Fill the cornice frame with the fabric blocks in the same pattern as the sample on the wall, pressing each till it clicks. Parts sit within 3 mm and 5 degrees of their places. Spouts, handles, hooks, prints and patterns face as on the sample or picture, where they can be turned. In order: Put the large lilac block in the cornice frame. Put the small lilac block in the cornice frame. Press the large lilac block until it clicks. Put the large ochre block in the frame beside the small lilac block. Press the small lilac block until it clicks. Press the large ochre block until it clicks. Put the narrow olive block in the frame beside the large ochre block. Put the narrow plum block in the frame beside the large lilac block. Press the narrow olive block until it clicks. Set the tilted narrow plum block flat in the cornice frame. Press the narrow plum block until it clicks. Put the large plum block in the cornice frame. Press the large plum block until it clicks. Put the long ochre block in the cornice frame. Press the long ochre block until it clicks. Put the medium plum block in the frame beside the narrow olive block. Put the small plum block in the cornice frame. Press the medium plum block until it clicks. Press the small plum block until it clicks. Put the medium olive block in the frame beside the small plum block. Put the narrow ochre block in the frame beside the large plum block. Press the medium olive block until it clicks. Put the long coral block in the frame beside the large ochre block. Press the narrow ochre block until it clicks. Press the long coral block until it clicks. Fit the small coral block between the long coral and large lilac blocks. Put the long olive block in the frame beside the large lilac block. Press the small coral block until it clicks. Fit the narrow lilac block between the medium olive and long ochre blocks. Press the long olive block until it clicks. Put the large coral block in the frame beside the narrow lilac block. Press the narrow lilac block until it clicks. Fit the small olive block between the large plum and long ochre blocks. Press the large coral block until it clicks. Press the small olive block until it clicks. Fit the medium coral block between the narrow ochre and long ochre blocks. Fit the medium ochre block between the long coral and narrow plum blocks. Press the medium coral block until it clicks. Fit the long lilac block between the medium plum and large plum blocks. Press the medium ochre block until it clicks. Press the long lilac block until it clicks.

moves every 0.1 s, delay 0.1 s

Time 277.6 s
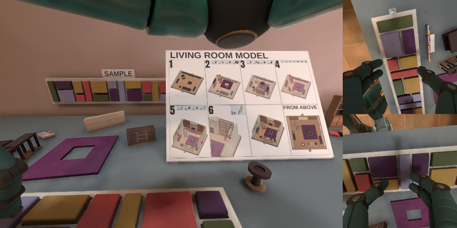C519 R450530273500600501400500500055t500462648i512535649m488533649e519481293 L384525268500600501521499598076t500548646i512454647m488454647e365445200

R551482506t500489498i500513498e545483521 L486492484e503503479
R547488505e543482517 L492496492
R540490504499501499500t500498500e537489512
R532493503
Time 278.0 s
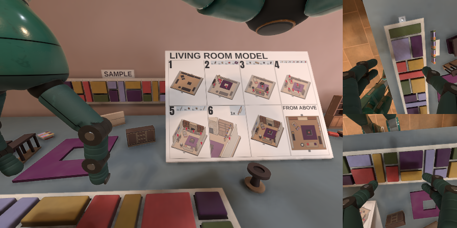C519 R470523275500600501400500501088t500447645i512552647m488552647e537475301 L379522262501600500521500598089t500554645i512448647m488448647e366446190

R524494503 L500500500
R513496502
hold
hold
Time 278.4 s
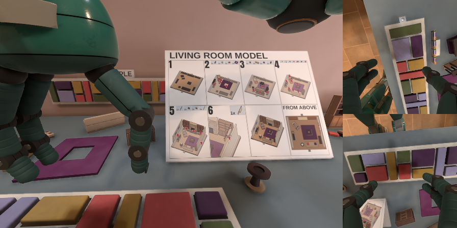C519 R479520276500600500400500501090t500446646i512553647m488553646e546473303 L379521262501600500521500598089t500554645i512448647m488448647e366446190

hold
hold
hold
hold
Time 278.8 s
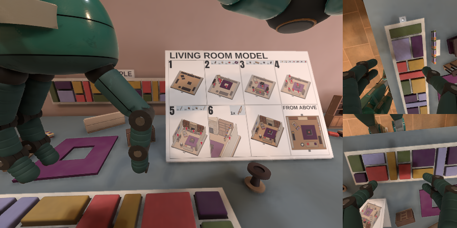C519 R478520276500600500400500501090t500446646i512553647m488553646e546473303 L379521262500600500521500598089t500554645i512448647m488448647e366446190

hold
hold
hold
hold
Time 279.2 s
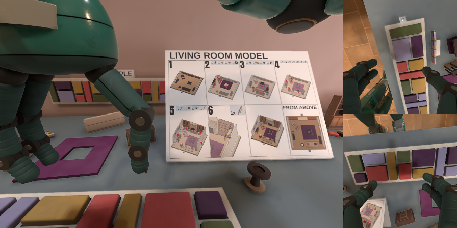C519 R478520276500600500400500501090t500446646i512553647m488553646e546473303 L379521262500600500521500598089t500554645i512448647m488448647e366446190

done
